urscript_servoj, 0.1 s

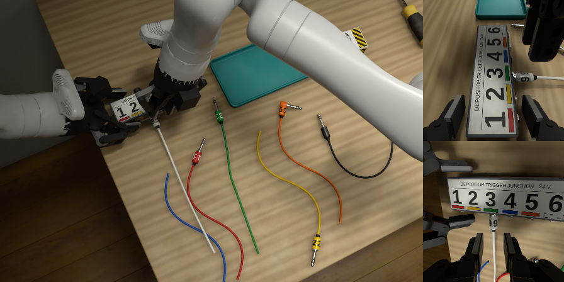R joints 25 71 -32 20 16 83 148, 668 111 86, -1 29 -96, 6 -96 -29, 24. L joints -27 74 -52 58 -1 59 93, 708 179 36, 5 -77 -64, -100 -5 -1, 66. Camera 336 185 885, 28 -16 -95, -38 -93 4
servoj([0.4419, 1.2353, -0.5593, 0.3495, 0.2775, 1.4468, 2.5878]) # right
rq_move(182) # right
servoj([-0.4652, 1.2987, -0.9115, 1.0201, -0.0103, 1.0337, 1.6295]) # left
rq_move(59) # left

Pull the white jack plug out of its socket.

servoj([0.4433, 1.2396, -0.5587, 0.3499, 0.2777, 1.4423, 2.5869]) # right
